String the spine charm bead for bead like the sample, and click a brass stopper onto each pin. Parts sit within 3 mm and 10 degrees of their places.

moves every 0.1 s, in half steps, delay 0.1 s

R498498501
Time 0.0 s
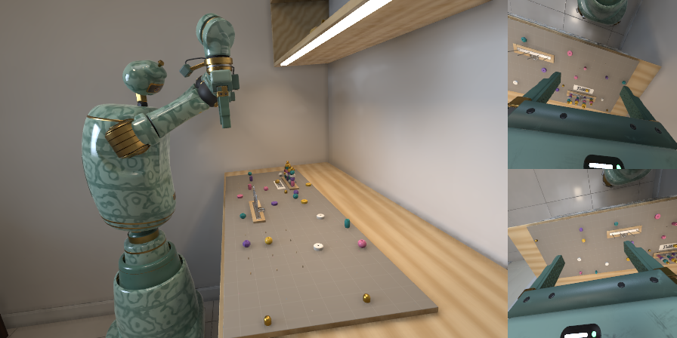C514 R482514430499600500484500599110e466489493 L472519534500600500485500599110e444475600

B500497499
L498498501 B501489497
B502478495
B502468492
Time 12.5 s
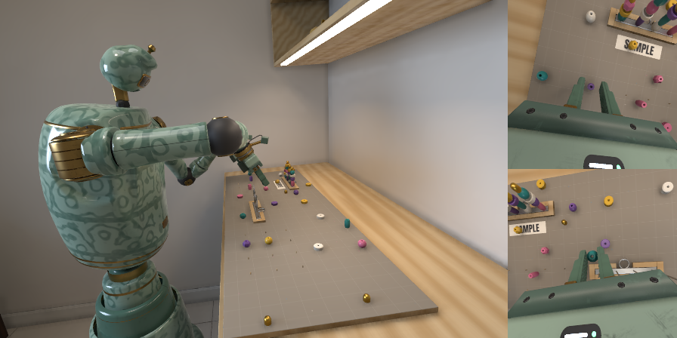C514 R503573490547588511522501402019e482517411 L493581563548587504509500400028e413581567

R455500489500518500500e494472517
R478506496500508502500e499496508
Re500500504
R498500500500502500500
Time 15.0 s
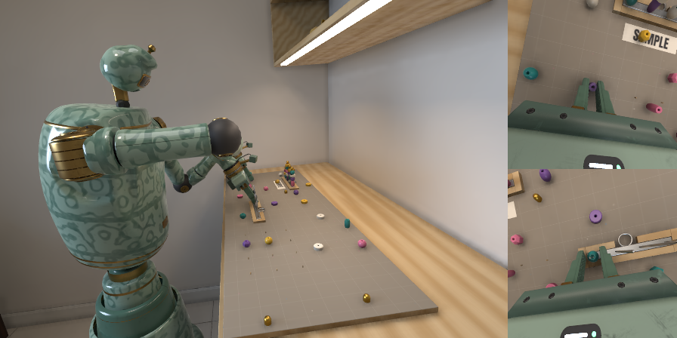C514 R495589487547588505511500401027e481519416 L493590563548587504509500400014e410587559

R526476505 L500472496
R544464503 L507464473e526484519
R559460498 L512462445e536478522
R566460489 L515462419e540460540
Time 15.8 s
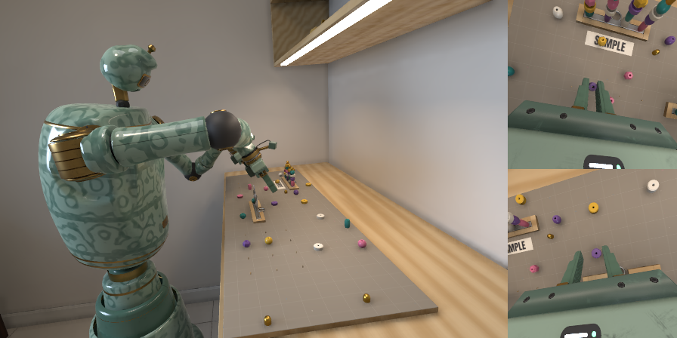C514 R514578484547588506511501401036e481514410 L497578542548587505509501400014e423575571

R560486450 L505470394e588432505
R556492448 L503470396e593426494
R554498445 L503470396e595426478
R552502443 L503472394e592424464
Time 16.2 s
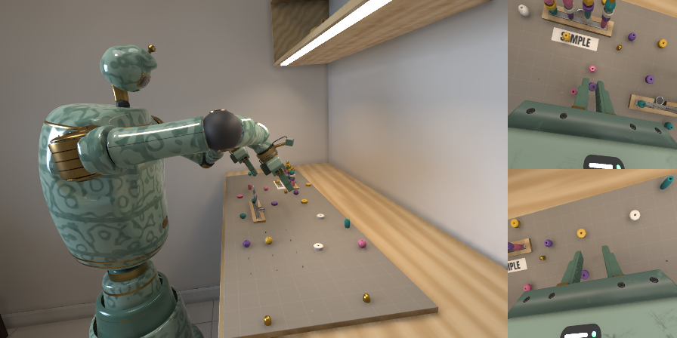C514 R528575474547588506511501401036e482513402 L498572520548587505509501400014e442560573

R551504441 L502472392e590422449
R547508439 L499472393498500500500e583426437
R545514438 L499474393
R545520440 L498478391e567440417
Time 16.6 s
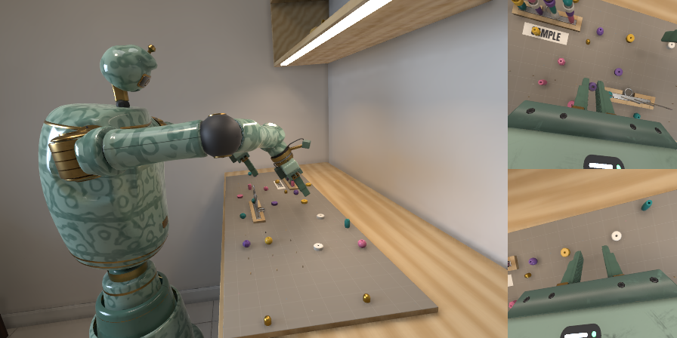C514 R538576462547588506511501401036e482515394 L499567499548587505509500400014e460544563

R540524444 L495482395e555440415
R529522459 L494490421
R515518475 L495498449
R505510492 L496502477
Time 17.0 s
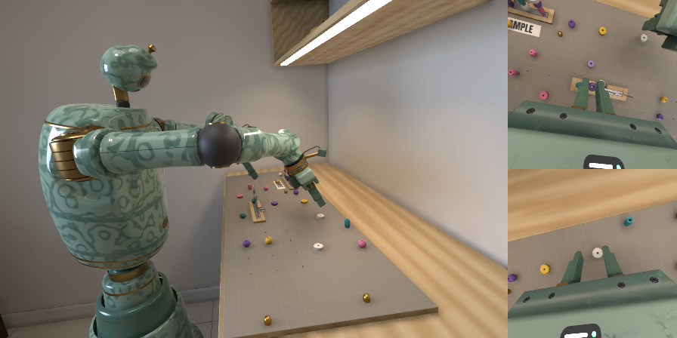C514 R547581451547588506511501401036e481519388 L498563478548587505509500400014e472533546

hold
hold
R498498500
hold
hold
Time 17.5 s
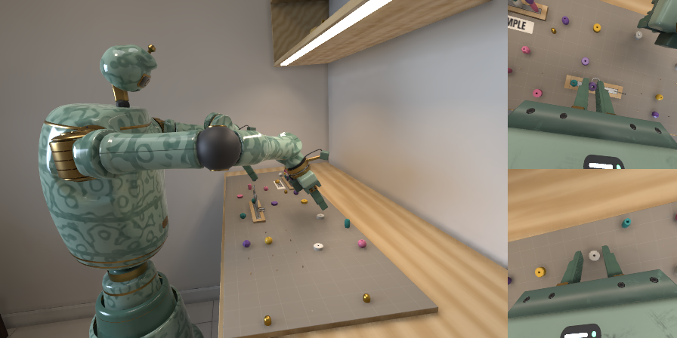C514 R548583450547588506511501401036e481520388 L498564475548588504509500400014e473533544

R498498500
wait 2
R498504502 L496510502
R498510502 L494520501
R500514502 L494522499
R500514500 L498524498
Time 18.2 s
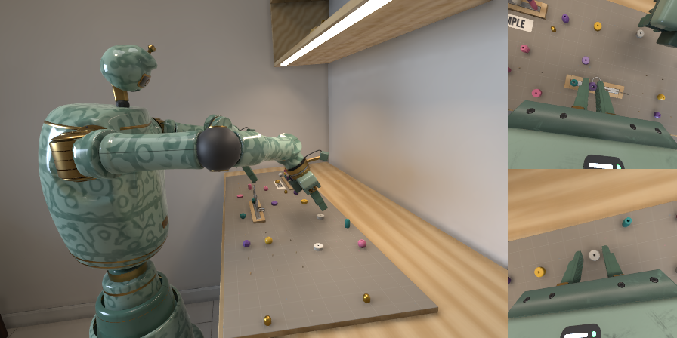C514 R548584450547588506511501401036e481521388 L497566476548588504509500400014e472535544

R500514500 L498546500
R500514500 L498570500e478572500
R500514502 L498582502e472584499
R498516502 L498580500e470576501
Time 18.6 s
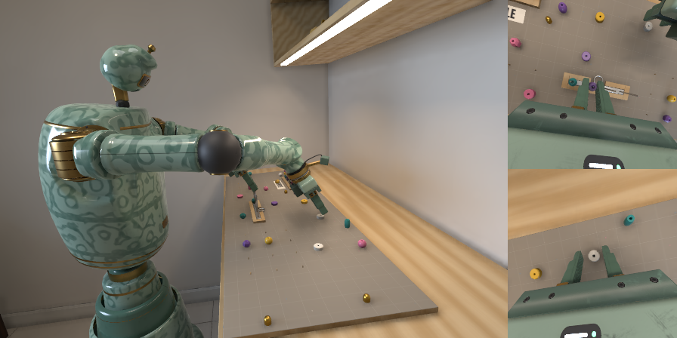C514 R548587450547588506511501401036e481523388 L497576475548588504509500400014e470544544

R498520500 L498556500e476550501
R498520500 L500528500e486526500
R498512500 L498510500
hold
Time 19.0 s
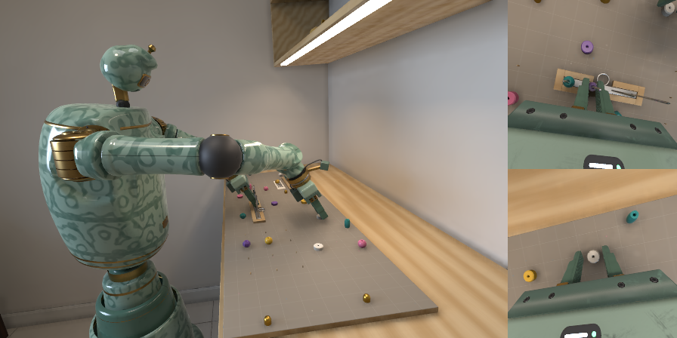C514 R548591450547588506511501401036e481525389 L497588475548588504509499400014e465555544

R500500500
R498500500500500500482 L498498500500502500510
L498498500500502500508
hold
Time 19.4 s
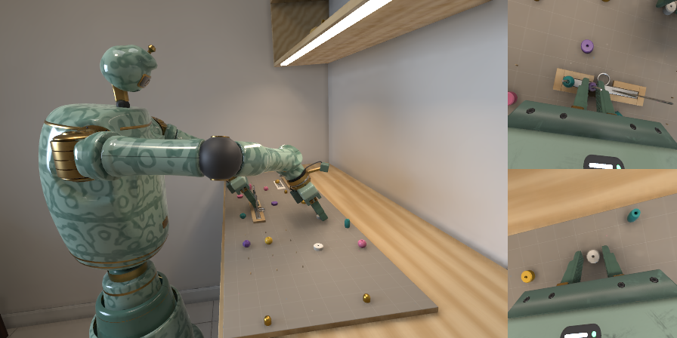C514 R548592450547588506511501401031e481526389 L497588475548588504509499400024e465556544

R500498500
R500496500 L498496500
R500484500500500500494 L486482499
R496472502 L474468501
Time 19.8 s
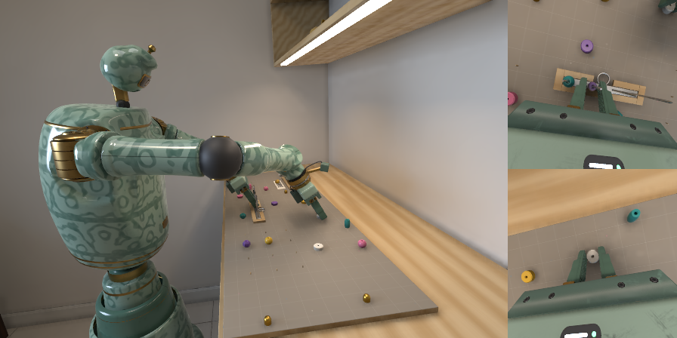C514 R548591450547588506511501401022e481525389 L497588475548588503508499400022e465555544

R477460512 L466454520500498502500
R455456521 L465452547501498506500
R438454534 L476460572501500506500
R427456538 L491474586499500508506e465486581
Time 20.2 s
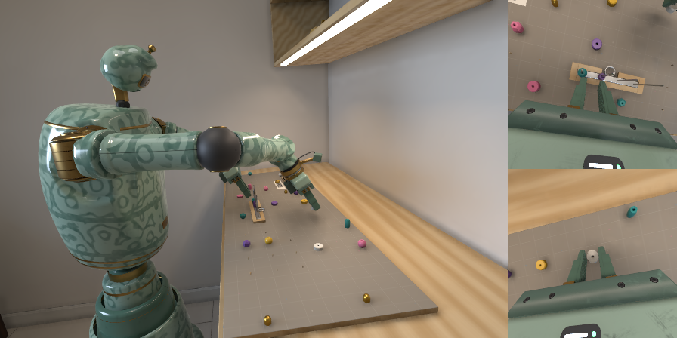C514 R542583453547588506511501401022e481521387 L490579482546588504509500400022e467547548

R421460542 L506488593499500508500e449506583
R419462542 L514498592499500508500e441512578
R417464543 L516504590499498508500e438512570
R417464545 L516508590501498508500e439510564
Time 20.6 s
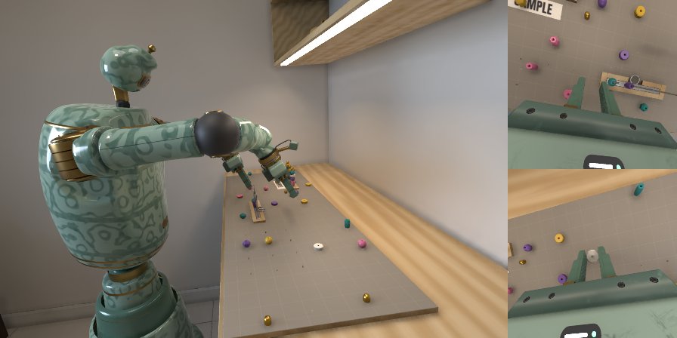C514 R525575462548588506511501401022e481513389 L492577500541591503508499400028e457546566

R417466545 L510510592501500508500
R417470543 L504512593499500508500
R415472545 L496512592499500506500
R417476543 L489512587499500506500
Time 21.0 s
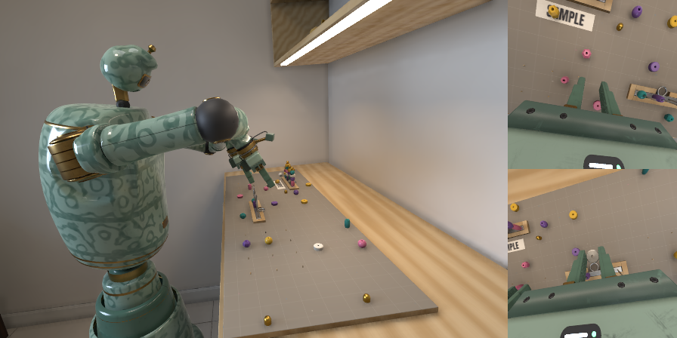C514 R508568471547588506511501401022e481507395 L494579520536593502509499400028e444547579

R436488533 L487510565501500506500
R460498520 L490510539
R483502508 L496506516
L498500504
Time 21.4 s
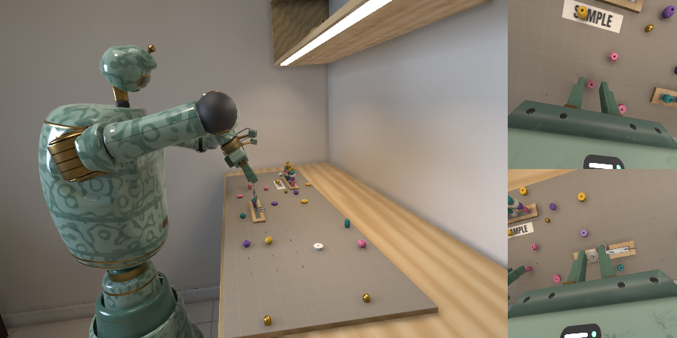C514 R496566477547588505511500401022e481503402 L492582532533594503509500400028e432545587

hold
R498500500
L500502500
R500506500 L500506498
R500512500 L498510498
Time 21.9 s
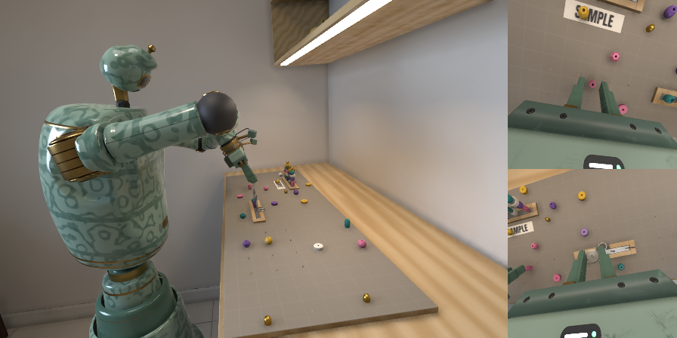C514 R496566477547588506511501401022e481504403 L492582532533594503509500400028e431545588

R500516500 L498514498
R498520500 L498514498
R498534498 L498514498
R498548498 L498514498498500500500
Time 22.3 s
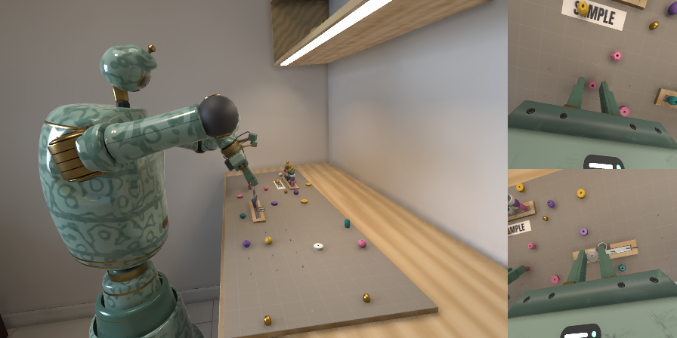C514 R496570477547588506511501401022e481506403 L492584532533594503509500400028e431546587

R500554500 L498514498
R500552500 L498516498
R498538500 L498518498
R498524498 L498520500
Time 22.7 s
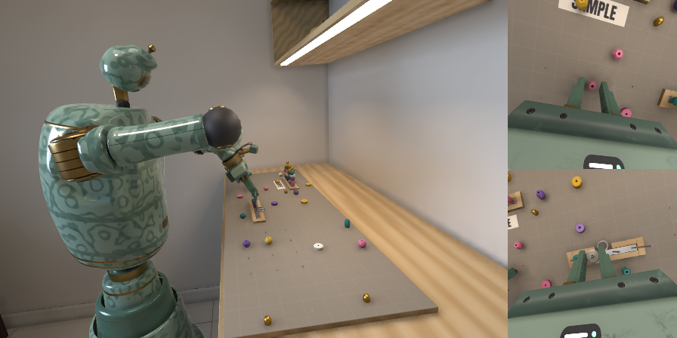C514 R496580477547588506511501401022e482512404 L491588531533594502509499400028e430548587

L498514500
hold
R500498500
R500498500500500500510 L500498500500500500482
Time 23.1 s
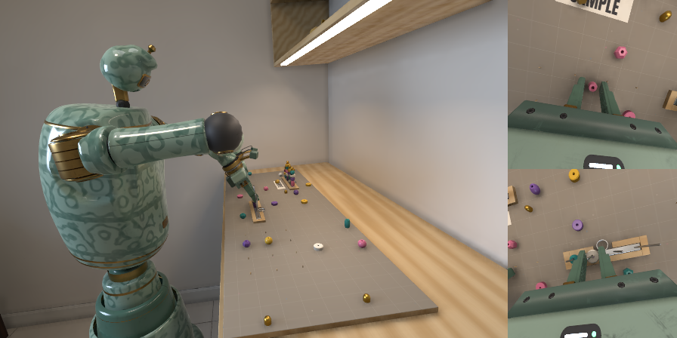C514 R496583477547588506511501401022e482514404 L491591531533594502509499400028e429549587

R500498500500500500508
hold
hold
R496498500
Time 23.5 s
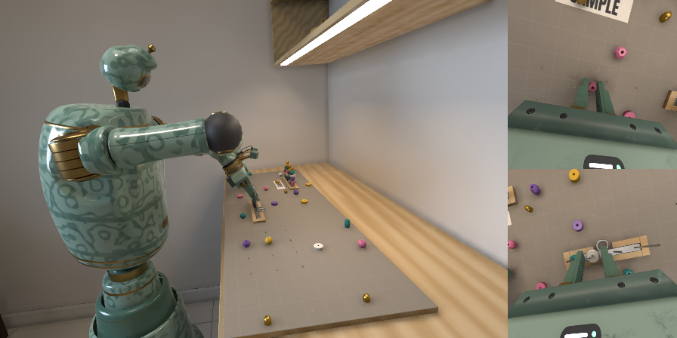C514 R496583477547588506511501401030e482514404 L491591531533594502509499400014e429549587

R483486494 L500486500500500500495
R469470485 L500472496
R470450465 L500462480
R482440444 L502462462
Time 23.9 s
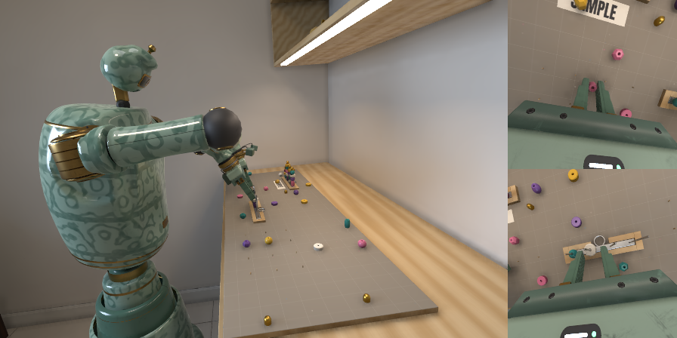C514 R492579474547588506511501401030e482512403 L492587531533594502509499400014e430548587

R510446427 L504462444
R537460421 L507462432
R556472424 L508462426
R566482429500500500503 L508464426e570488449
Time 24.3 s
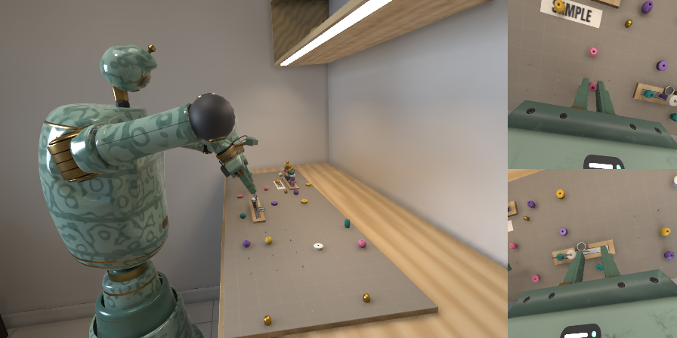C514 R496569460547588506511501401030e480505388 L493579519533594502509499400014e441547581

R574492431 L506464426
R577500434 L506466426
R579504438 L506468426
R579508440 L508470426
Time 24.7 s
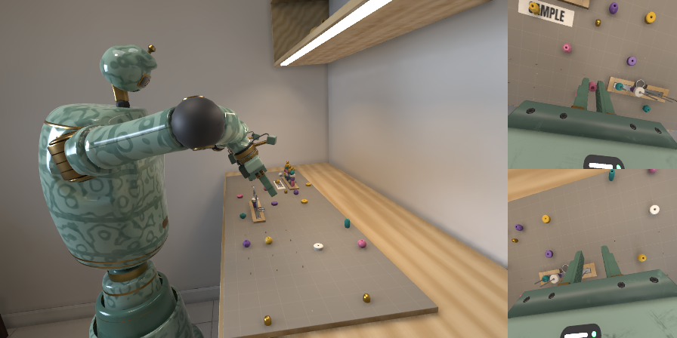C514 R512568446547588506511501401033e476506373 L494572503533594502509499400014e456542570

R579512440 L506472424
R579514440 L506472424
R577514440e492512481 L506474424e542474430
R577514440 L506476422e538476428
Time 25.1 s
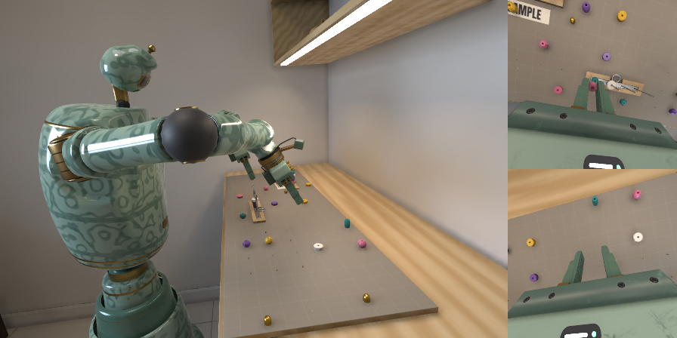C514 R529571433547588506511501401033e473510365 L496566487533595503509500400014e467534557

R577512438 L506478422e532476425
R575516436 L508480422e526478424
R573516435 L507486420e522484424
R571518435 L507494420e516494423
